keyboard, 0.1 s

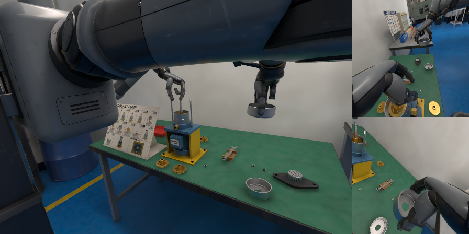R 275 140 540, -1 100 0, 42 0 91, 78, tips 17 -2 124, 28 92 124, 6 93 125, -14 43 56. L -6 123 770, -5 92 -40, -99 -1 10, 12, tips 17 -27 123, 25 -67 125, 6 -44 75, -13 -40 67. Base. Camera 456, -2 27 96, 100 8 0

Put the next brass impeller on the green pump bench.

R> d11 f16 s13 q1 x15 L> d6 r3 w19 e5
